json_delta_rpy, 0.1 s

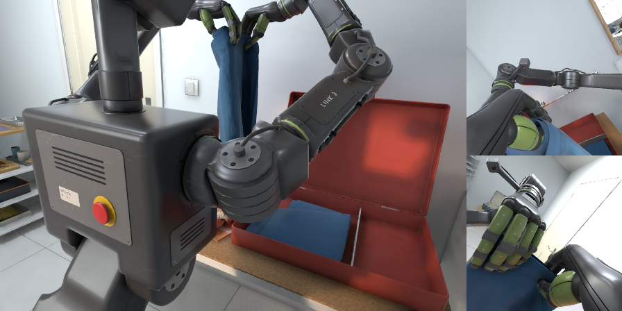R 473 4 545, -1 41 -91, 17 90 41, 0, tips 17 46 121, 22 62 126, 4 58 125, -12 54 122, -27 56 109. L 368 3 549, 0 -50 -86, -14 85 -50, 0, tips 14 -47 121, 21 -59 126, 4 -57 125, -13 -52 122, -27 -54 109. Base. Camera -284 -370 501, 84 44 -33, 48 -88 4

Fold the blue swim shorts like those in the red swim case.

{}
